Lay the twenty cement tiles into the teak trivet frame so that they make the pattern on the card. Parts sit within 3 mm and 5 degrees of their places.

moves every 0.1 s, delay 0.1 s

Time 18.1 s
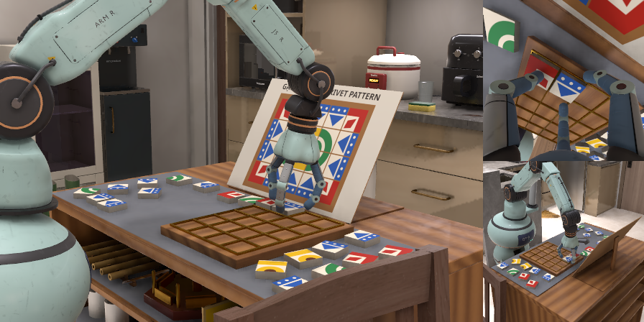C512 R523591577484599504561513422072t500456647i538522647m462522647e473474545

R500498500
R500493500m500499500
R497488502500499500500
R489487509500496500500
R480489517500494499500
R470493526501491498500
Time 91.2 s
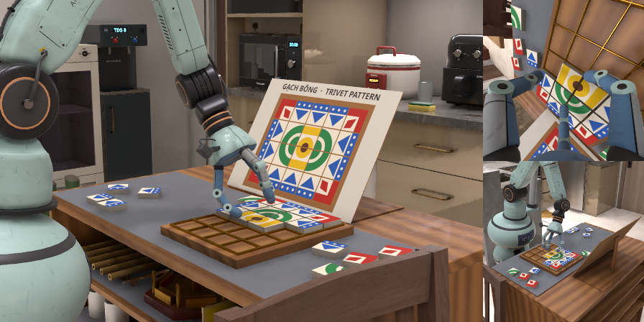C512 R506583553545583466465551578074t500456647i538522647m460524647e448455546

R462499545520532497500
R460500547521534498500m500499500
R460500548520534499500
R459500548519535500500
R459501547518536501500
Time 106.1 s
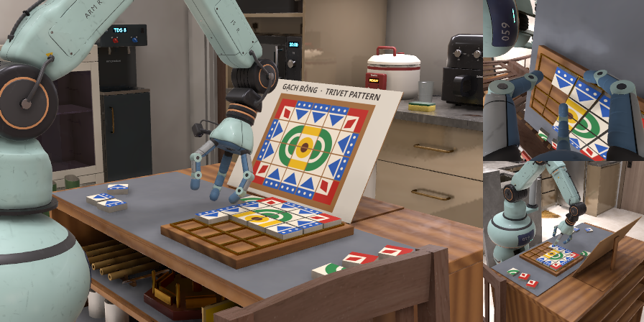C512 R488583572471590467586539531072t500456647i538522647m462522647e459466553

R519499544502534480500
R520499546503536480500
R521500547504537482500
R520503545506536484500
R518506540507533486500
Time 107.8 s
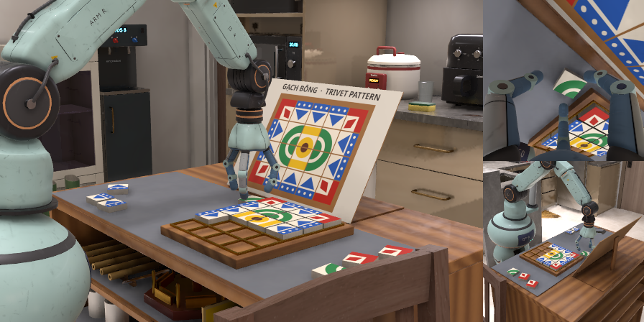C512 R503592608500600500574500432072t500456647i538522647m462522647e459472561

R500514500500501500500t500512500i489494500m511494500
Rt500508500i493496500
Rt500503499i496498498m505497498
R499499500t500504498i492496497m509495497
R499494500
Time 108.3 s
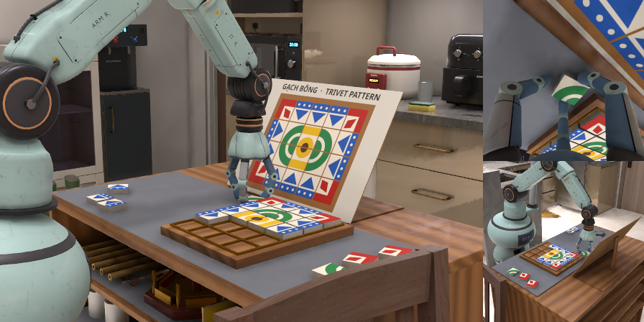C512 R503597608500600500573500431051t500469647i530517647m469517647e461474563

R500487499500499500500
R499481493500493501500
R497478485501485502500i492498498
R494481471502477503500
R491487457503470504500
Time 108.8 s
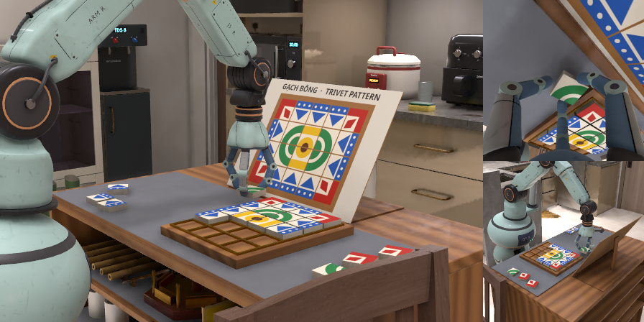C512 R503590605499600501580501440047t500472645i530515646m470514646e458469559

R489493449503465504500
R488497445504462504500
R488499443505461504500
R488500443505462503500
R489500447505464503500
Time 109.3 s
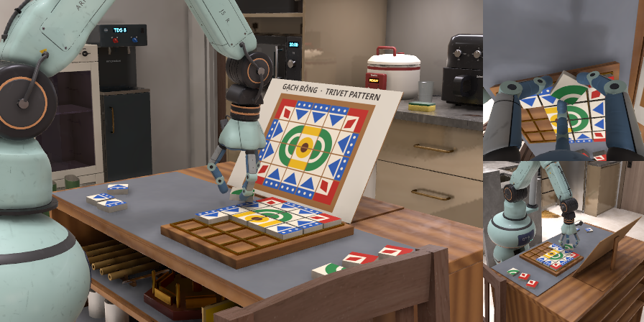C512 R497586578491599504600509500047t500472645i530514646m470514646e456458544

R489500452505467503500
R491500459505472502500
R493500467504477501500
R495500476503484501500
R497500485501490501500
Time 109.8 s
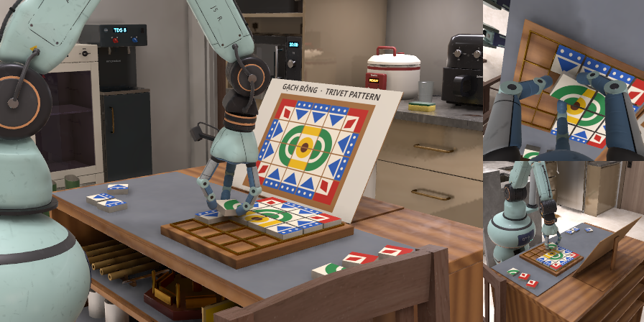C512 R492586554484599507583509555047t500472645i530514646m470514646e455453532

R499500493500494501500
R500501498
R500501499
hold
hold
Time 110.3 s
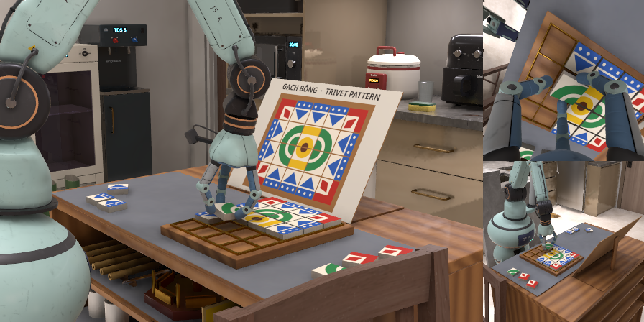C512 R491586549482598506577510563047t500472645i530514646m470514646e456453531

hold
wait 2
R500507500499499500500
R501514500498498501500
R503512500
R505505500
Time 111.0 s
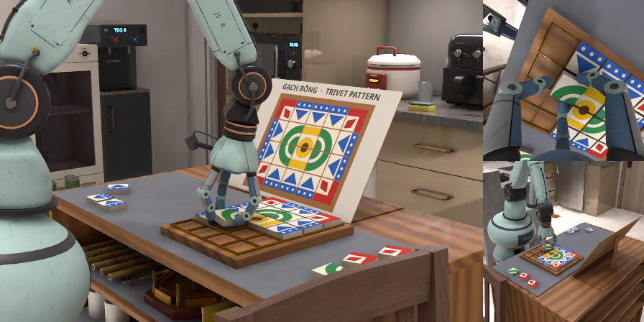C512 R491590549481598504576512564047t500472645i530514646m470514646e458455532

R503501499
hold
hold
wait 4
Rt500496501i496501499m503502499
Rt500489501i503506500m496506500
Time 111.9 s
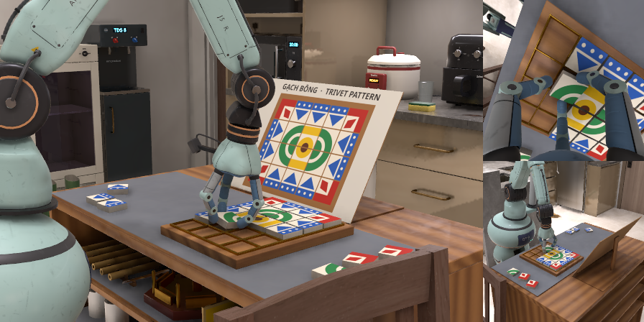C512 R492591549481598504576512564046t500472645i530514646m471513646e460456532

Rt500485501i507508500m492508500
Rt500488501i507508500m491508500
hold
Ri503502500m497502500
hold
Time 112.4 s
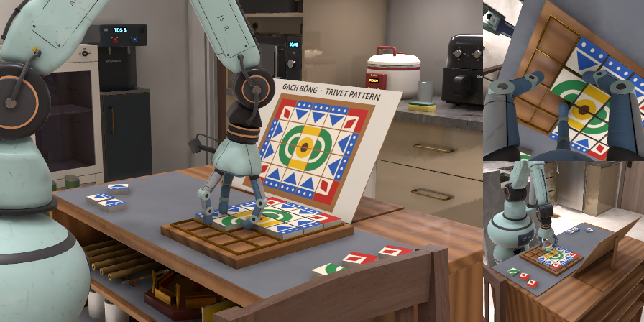C512 R493591549481598504576512564071t500457647i538522646m462522646e460456532

R500499500
R500493500
R502488498500502500500
R509486490498508499500
R517489479496516498500
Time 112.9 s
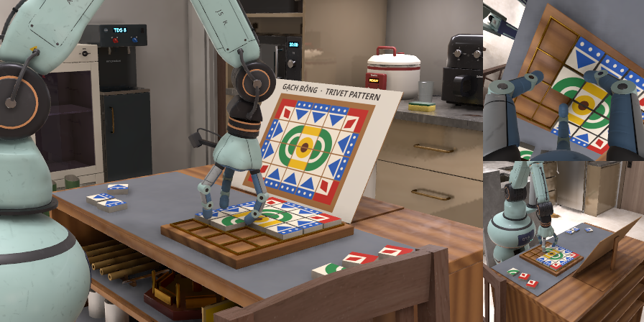C512 R493587548482598504578512562072t500456647i538522646m462522646e458455532

R526493468495525498500
R533497461494533498500
R537500456494537497500
R539500453493539496500
R540500452494540496500
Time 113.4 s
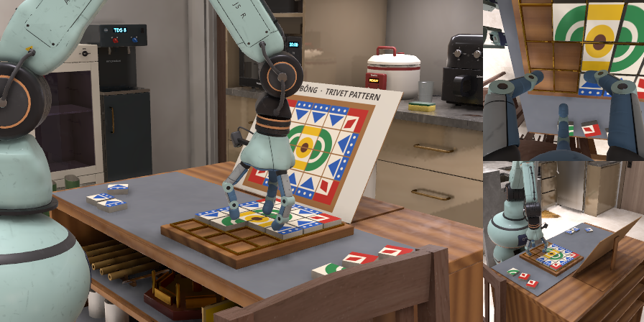C512 R510585529488599504599511511072t500456647i538522646m462522646e461455524

R539501453495540496500
R537502455495538496500
R533504461496534496500
R526510469497529496500
R519515478498523496500
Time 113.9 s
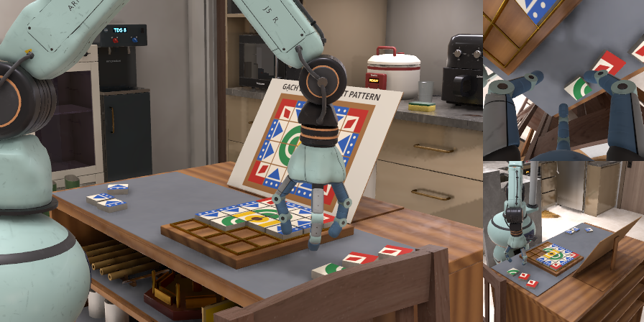C512 R530586506496600501583504444072t500456647i538522646m462522646e470461513

R511517488498516497500
R505514495499510498500
R501508499499505499500
hold
hold
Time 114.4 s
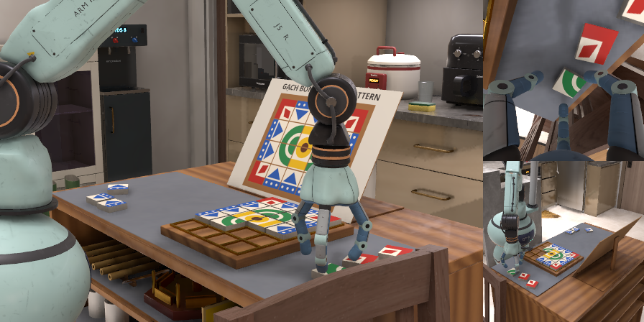C512 R534592501500600500569500427072t500456647i538522646m462522646e476466511

R500500500500500500500
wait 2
R500502500t500501500i499499500m501500500
R499509501500501500500t500512500i490494500m510494500
R499516501500502500500
R500513501t500512500i490494500m510494500
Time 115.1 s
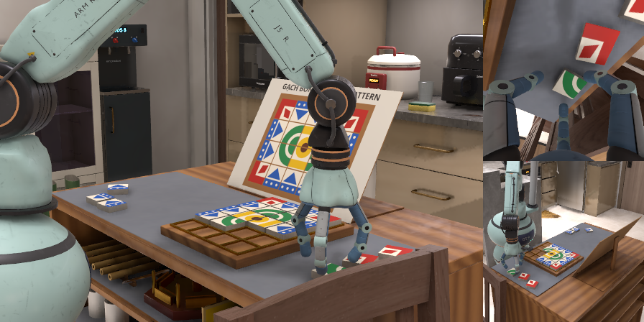C512 R534595501500600500568500426062t500462647i534520646m466520646e478468511

R500505500t500505500i496498500m505497500
Rt500501500i499500500m501500500
R500499500t500502499i495498499m506498499
R500494500t500505498i491496497m509496497
R500488501500499500500
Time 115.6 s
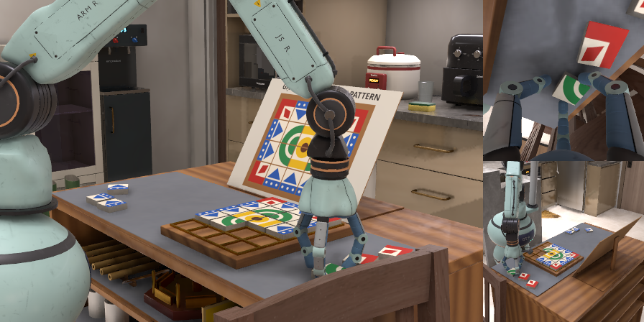C512 R534597501500600500567500426051t500470647i531517647m470517647e478469511

R496482504501493501500t500505498i490496497m510496497
R492478509501485502500t500503500m509497498
R484481518502475502500i490497498
R476486527503468503500
R471492534504463504500
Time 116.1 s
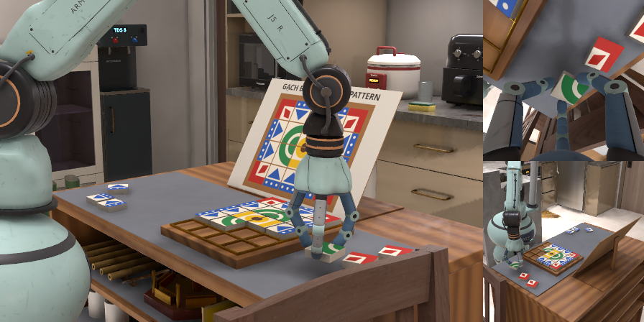C512 R530588506498600501582502442043t500476645i530514646m470514646e472463513

R469496536504460504500
R468499537505460504500
R467500537506460503500
R469500534507462503500
R472500531507466503500
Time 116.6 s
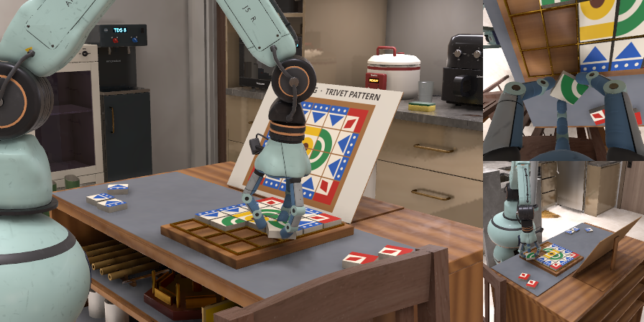C512 R513586525490599504599510512043t500476645i529513646m470514646e464457521

R477500526506471502500
R481500522505476502500
R486500515504484502500
R491500510503490501500
R496500505501495500500
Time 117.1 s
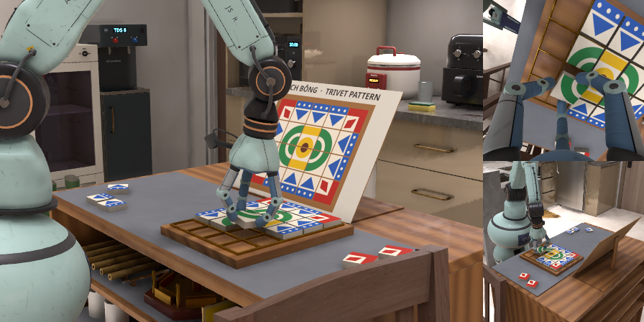C512 R500586538483598506580510559043t500476645i529513646m470514646e460455526

R499500502501498500500
hold
hold
hold
R500507500499499501500
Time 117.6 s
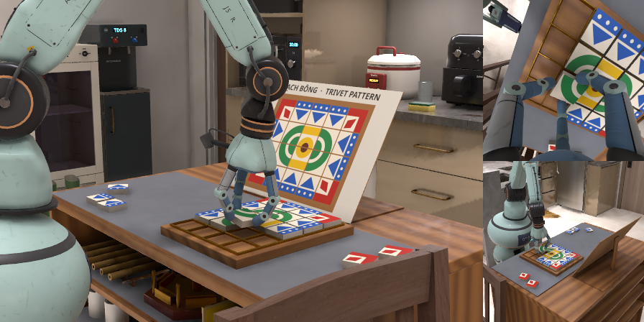C512 R499586539483598507577509563043t500476645i529513646m470514646e460455526

R500514501498499501500
R503512501
R504506500
R503502499
hold
